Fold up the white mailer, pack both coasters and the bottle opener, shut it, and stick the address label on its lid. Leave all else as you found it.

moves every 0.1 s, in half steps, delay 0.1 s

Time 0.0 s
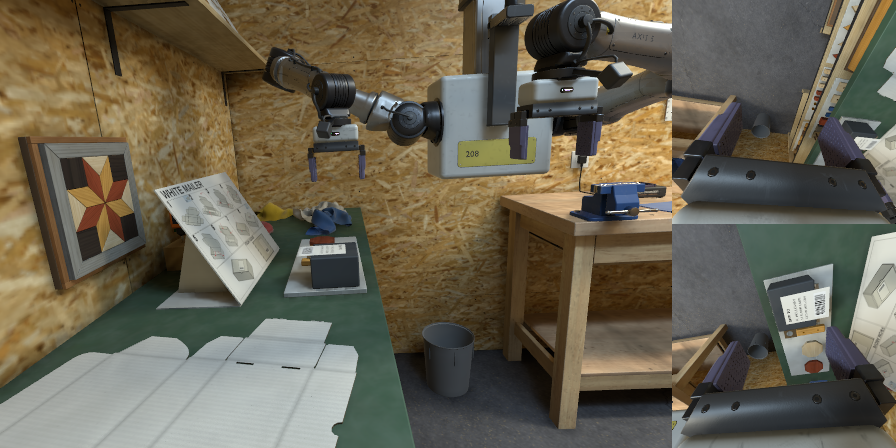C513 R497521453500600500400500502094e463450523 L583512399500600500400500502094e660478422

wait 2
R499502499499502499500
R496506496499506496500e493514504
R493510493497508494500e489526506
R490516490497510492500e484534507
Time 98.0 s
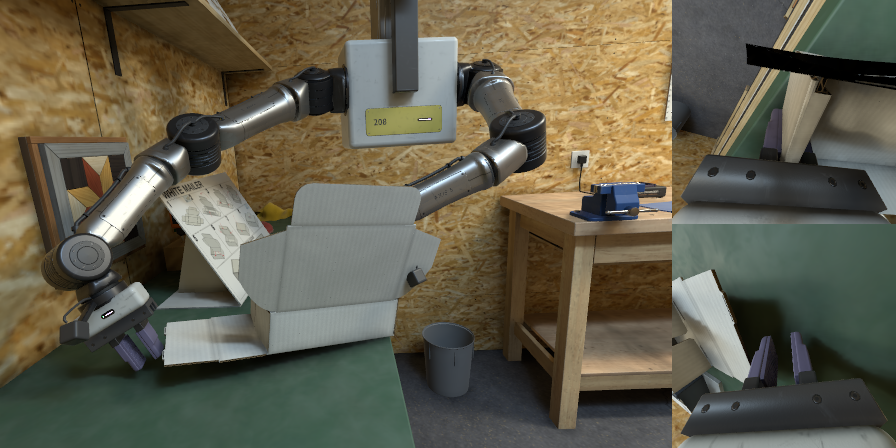C513 R420581380544590500416541464020e424498446 L510583414487599494409486461009e588506439

R531460514 L500504500501500490500e480492500
R534452514500500500500 L499504499501500487500
R540454517499500504500 L499504499501500487500
R545462517497500508500 L499504499501500487500
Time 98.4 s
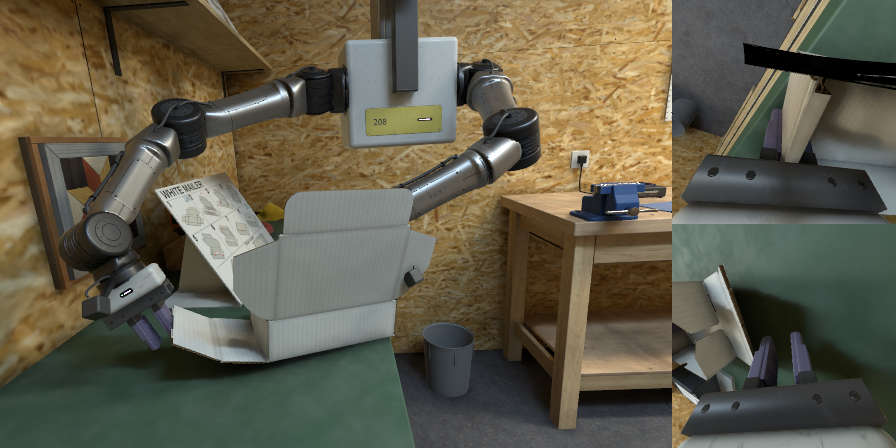C513 R427572382543590499416540464020e415489451 L510583414494600497408493461009e585505439

R547470518494500514500 L499504499501500490500
R538478516494500514500 L499504499499500493500
R523490508497500508500 L499502499499500496500
R508498503
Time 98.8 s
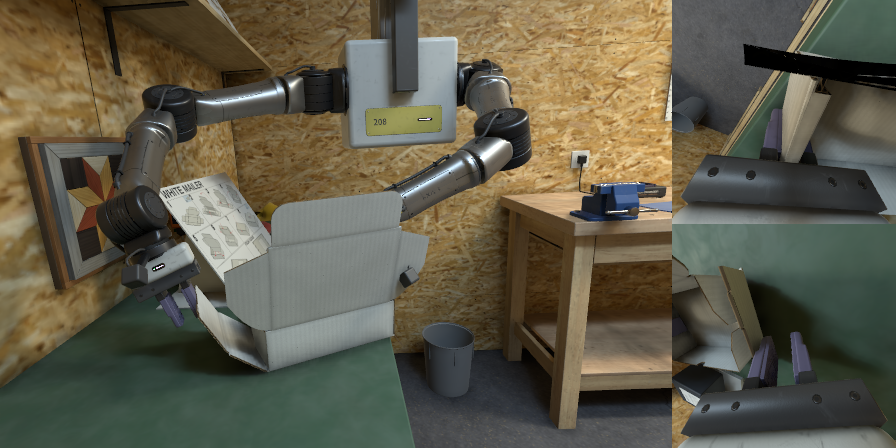C513 R435566386534594496412530463020e409481457 L510583414500600500408500461009e581504439

hold
hold
R496504496496500507540 L500504500496500499500
R492506492494500514540
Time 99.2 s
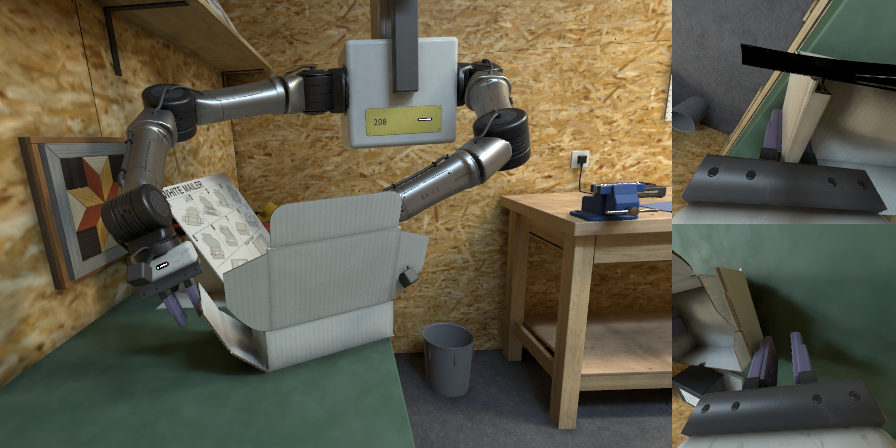C513 R436566386533594496412529462020e409480457 L510583414500600500408500461009e581504439

R490508490493500518540e506488489 L500506500
R490508490493502518540
R490508490492502517540
R492506492493500518540
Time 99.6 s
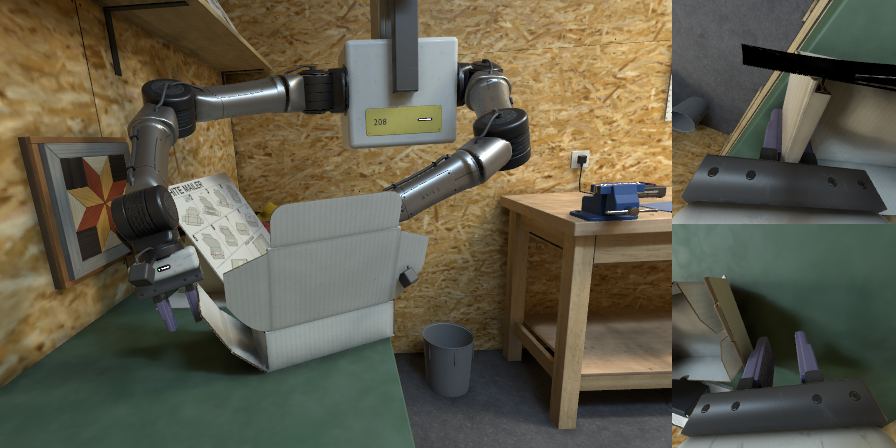C513 R433568383521597490409516462033e409478455 L510583414500600500408500461009e581504439

R508492497494500520532
R528478503493500518500
R540472511496500513500
R545472517497500506500
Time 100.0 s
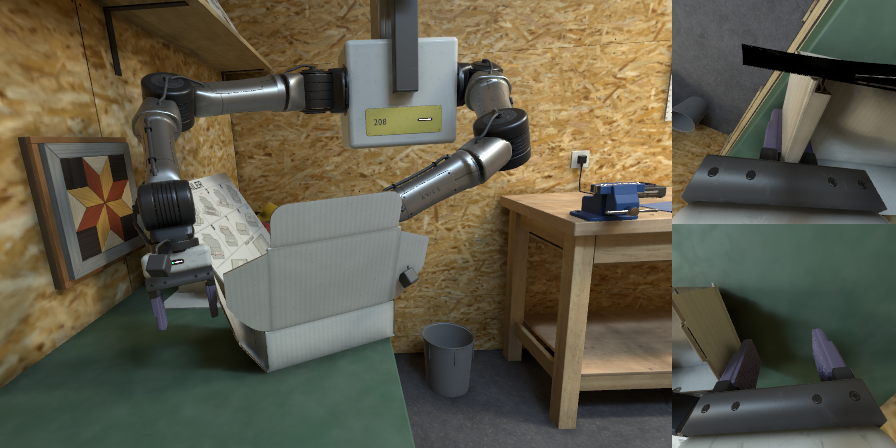C513 R436566383510599486408503461065e410475454 L510583414500600500408500461009e581504439

R551478520497500503500
R554484523e503484494
R555490524
R557494523503500500500
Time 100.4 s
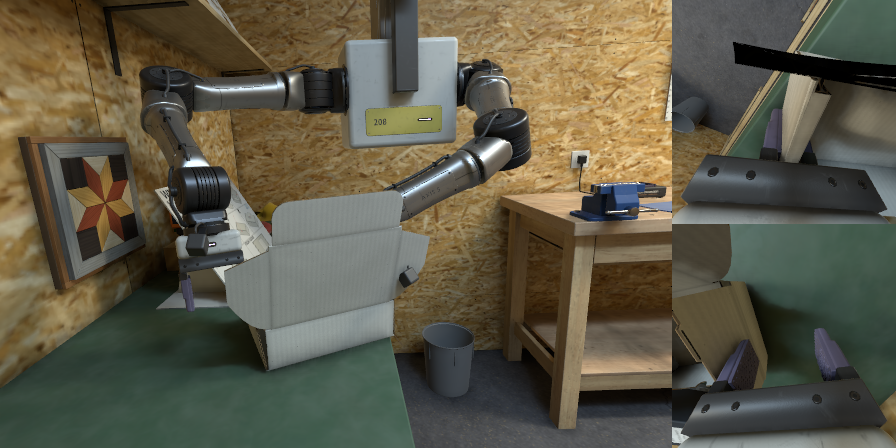C513 R446561387506599484408499461070e409472455 L510583414500600500408500461009e581504439

R555504524507500501500
R557514523508500500500
R549530521510500501500
R537542517511500503500
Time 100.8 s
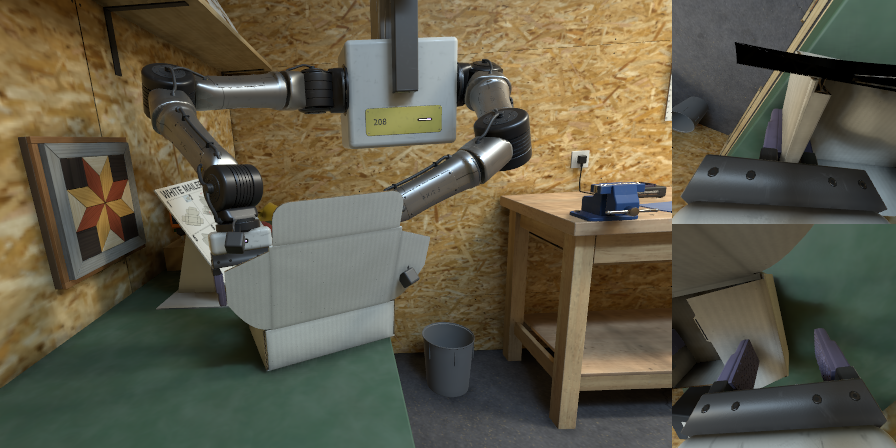C513 R457562391505599487408499461069e412472451 L510583414500600500408500461009e581505439

R517548506516500507500
R499550496518500507500e538522465
R490544493513500504500e530518473
R487540493
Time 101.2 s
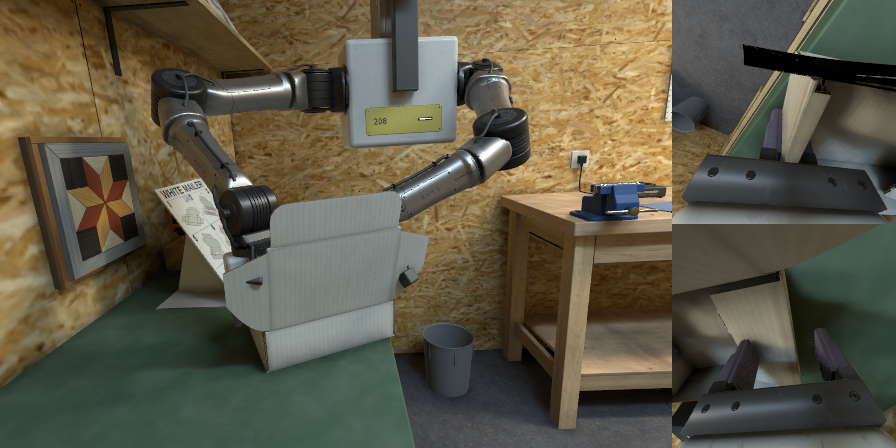C513 R461572393501600499408500461070e419476444 L510583414500600500408500461009e581504440

R489538497
R492538500
R493538499
R496534499
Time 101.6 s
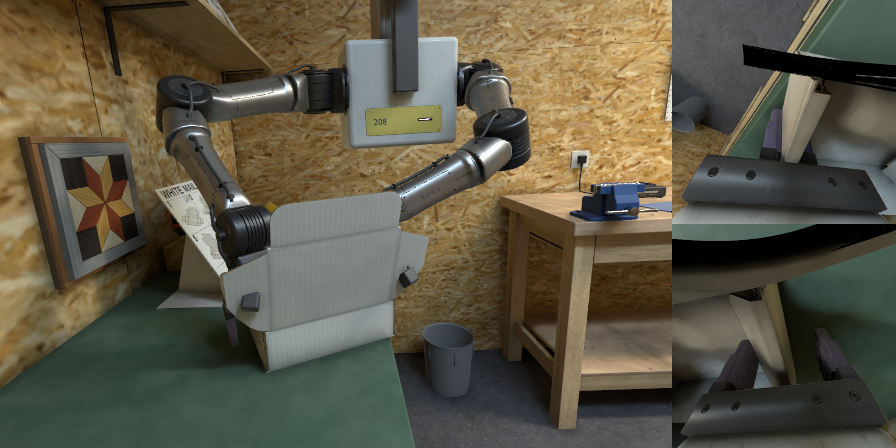C513 R460579392501600500408501461070e422480442 L510583414500600500408500461009e581504440

R497520500
hold
R497502500
hold
R497502500501500501460
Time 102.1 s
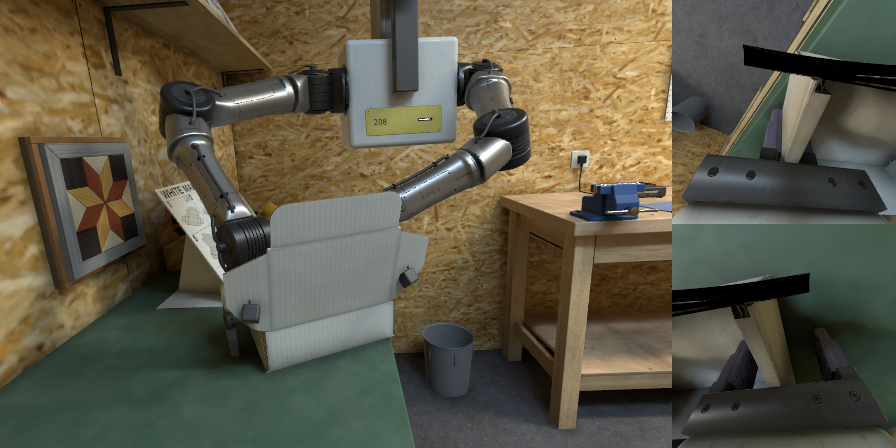C513 R459584392500600500408500461070e423483441 L510583414500600500408500461009e581504440

R497502500500500500460
R499502499499500501460
hold
hold
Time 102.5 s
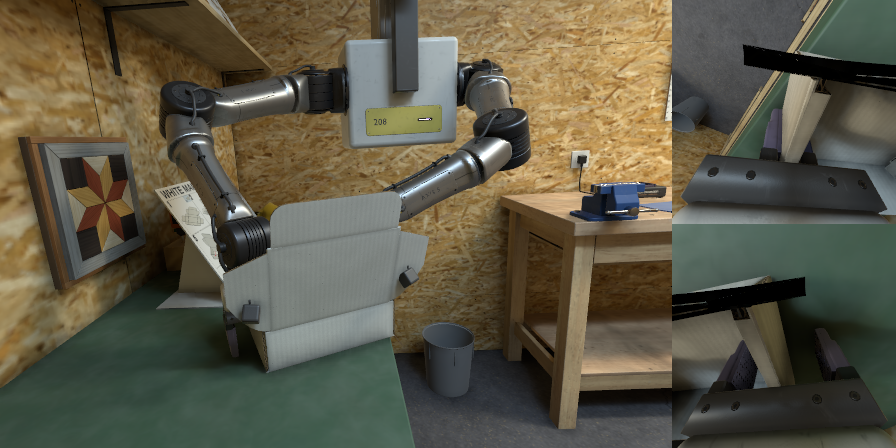C513 R459584392500600500408500461066e423483441 L510583414500600500408500461009e581504440

R499500501500500500460
R497502500500502500460
R493502499500502500460
R490504499499500501465
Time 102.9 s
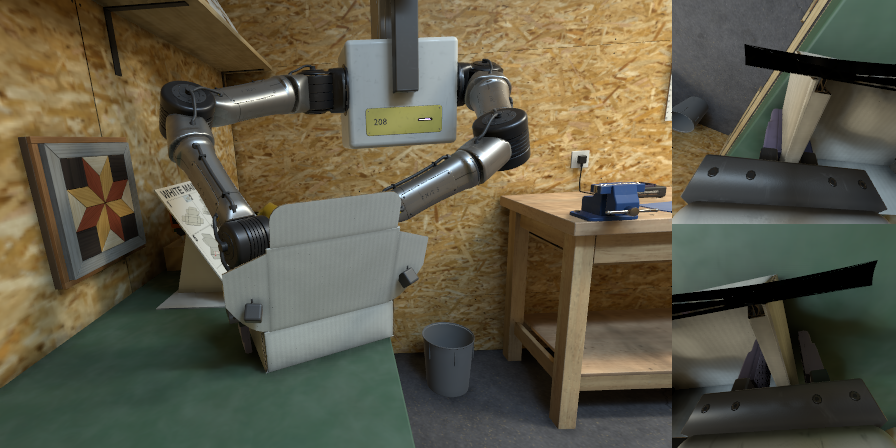C513 R460583392501600501408501461031e423483441 L510583413500600500408500460009e580504440

hold
hold
hold
hold
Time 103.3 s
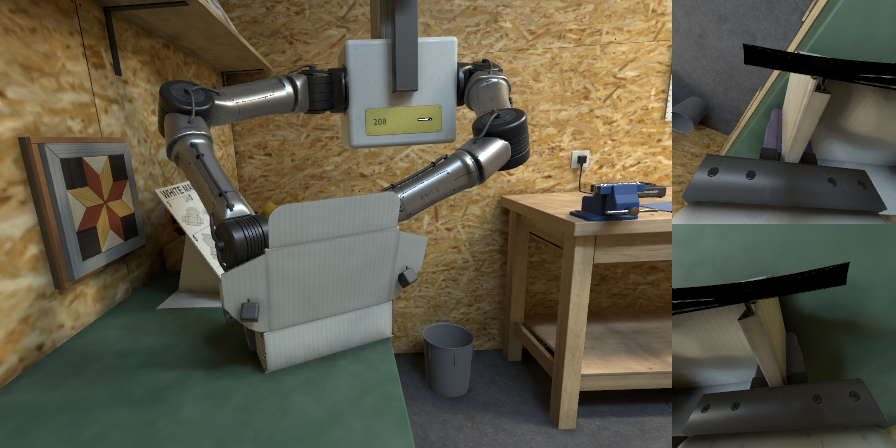C513 R459583391500600500408500461009e423483441 L510583413500600500408500461009e580505440

R501508504
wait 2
R504516504500502500509 L506512503499500499509
R504524504 L506520503
R504532504 L507528504500502500500
